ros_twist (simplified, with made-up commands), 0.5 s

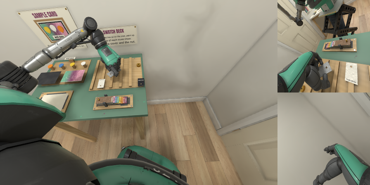R 502 -129 1255, 63 78 -4, 78 -62 11, 96, tips 15 -12 123, 21 106 124, 4 106 125, -13 107 122, -28 104 102. L 442 330 865, 0 2 -100, 40 92 2, 19, tips 17 -23 106, 17 -70 107, 6 -45 65, -10 -42 57, -22 -41 52. Base. Head 23 47. Camera 144 31 1245, 50 26 -82, 38 -92 -6

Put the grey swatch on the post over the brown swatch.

right_twist: {linear: {x: 0.000, y: 0.000, z: 0.000}, angular: {x: 0.00, y: 0.00, z: 0.00}}
right_gripper: {position: 0.096}
right_thumb: {thumb_x: 0.000, thumb_y: 0.000, thumb_z: 0.000}
right_index: {index_x: 0.000, index_y: 0.000, index_z: 0.000}
right_middle: {middle_x: 0.000, middle_y: 0.000, middle_z: 0.000}
right_ring: {ring_x: 0.000, ring_y: 0.000, ring_z: 0.000}
right_little: {little_x: 0.000, little_y: 0.000, little_z: 0.000}
left_twist: {linear: {x: -0.207, y: -0.050, z: -0.004}, angular: {x: 0.02, y: 0.03, z: -1.11}}
left_gripper: {position: 0.004}
left_thumb: {thumb_x: 0.000, thumb_y: 0.000, thumb_z: 0.000}
left_index: {index_x: 0.000, index_y: 0.000, index_z: 0.000}
left_middle: {middle_x: 0.000, middle_y: 0.000, middle_z: 0.000}
left_ring: {ring_x: 0.000, ring_y: 0.000, ring_z: 0.000}
left_little: {little_x: 0.000, little_y: 0.000, little_z: 0.000}
cmd_vel: {linear: {x: 0.000, y: 0.000}, angular: {z: 0.000}}
head: {pan: 0.00, tilt: 0.00}
